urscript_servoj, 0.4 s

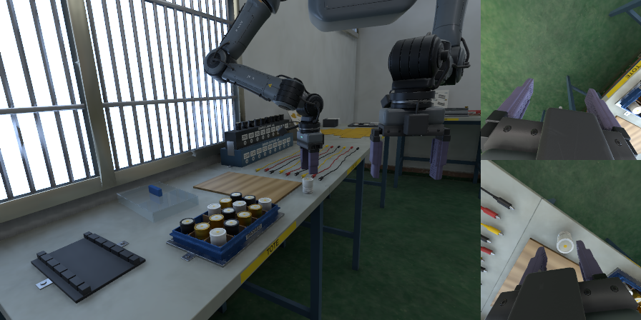R joints 10 44 -76 113 -49 -63 10, 144 -155 84, 0 0 -100, 91 42 0, 54. L joints 12 -6 -25 81 -5 -95 30, 463 33 170, 0 0 -100, 0 -100 0, 94. Torso joints 677. Base. Camera 1025 -135 332, -93 -27 -24, -27 96 -6
servoj([0.1821, 0.7677, -1.3249, 1.9674, -0.8536, -1.0968, 0.1730]) # right
rq_move(108) # right
servoj([0.2150, -0.1102, -0.4347, 1.4195, -0.0836, -1.6610, 0.5307]) # left
rq_move(0) # left
set_torso([0.677])
set_base([0.000, 0.000, 0.0000])

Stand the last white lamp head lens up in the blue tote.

servoj([0.2120, 0.7497, -1.3784, 1.8595, -0.7165, -1.0335, 0.0575]) # right
rq_move(216) # right
set_base([0.000, 0.000, 0.0001])
